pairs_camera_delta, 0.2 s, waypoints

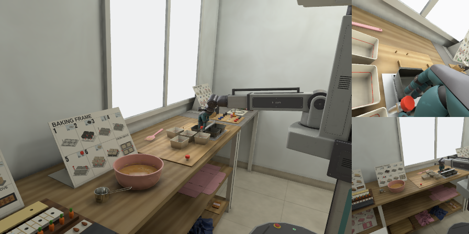R 183 68 1676, -3 97 24, -30 -24 92, 34, tips 14 23 121, 24 71 123, 6 73 122, -8 29 70, -18 31 62. Base. Camera 570, 4 -97 -25

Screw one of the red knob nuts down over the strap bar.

position x=+0 y=+0 z=+1 rotation rx=+1.1 ry=-25.7 rz=-5.8 grip=-2 thumb thumb_x=+0 thumb_y=+1 thumb_z=+1 index index_x=+0 index_y=+0 index_z=+0 middle middle_x=+0 middle_y=-1 middle_z=+0 ring ring_x=+0 ring_y=+2 ring_z=+6 little little_x=+1 little_y=+1 little_z=+6 | base forward=+0 left=-1 turn_left=+0.0
